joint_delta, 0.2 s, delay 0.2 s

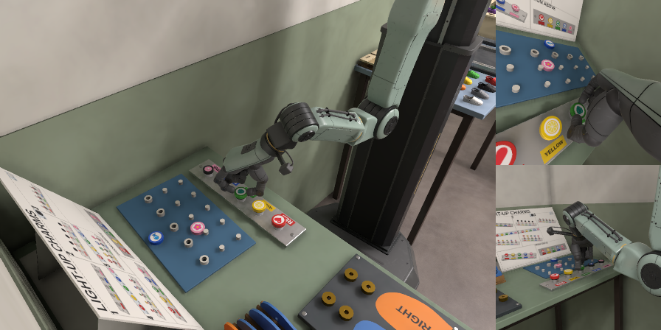R joints 11 1 115 -28 -90 43, 520 -170 849, 1 -1 -100, 49 -87 2, 15, tips 22 32 128, 23 80 130, 8 52 82, -13 50 73. Torso joints 649. Camera 1038 282 1535, -58 -48 -65, -65 76 1

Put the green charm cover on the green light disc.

R500494491500514507496t501502500i500498500m500501498r500500499
